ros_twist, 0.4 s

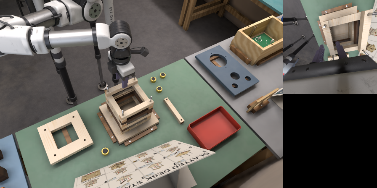R 544 -11 201, 0 0 -100, 100 -1 0, 38. Base. Camera 980 -242 841, -45 34 -83, 53 84 6

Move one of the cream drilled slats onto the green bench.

twist: {linear: {x: 0.000, y: -0.001, z: -0.073}, angular: {x: 0.00, y: 0.00, z: 0.00}}
gripper: {position: 0.038}
cmd_vel: {linear: {x: 0.000, y: 0.000}, angular: {z: 0.000}}
